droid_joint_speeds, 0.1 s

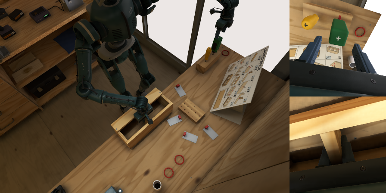R joints 71 41 -83 79 75 -81 -141, 534 -250 60, 2 -1 -100, -1 -100 1, 15. L joints 114 58 -114 73 -77 90 15, 516 434 263, 0 0 -100, -4 100 0, 64. Torso joints 442. Base. Camera 918 -489 1147, -40 28 -87, 68 73 -8

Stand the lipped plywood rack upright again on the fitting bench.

[-0.03, 0.35, 0.02, 0.69, -0.47, 0.36, 0.37, 1.00, -0.01, -0.02, 0.00, -0.03, 0.01, -0.01, -0.01, 0.42, 0.001, 0.000, 0.000, 0.00]
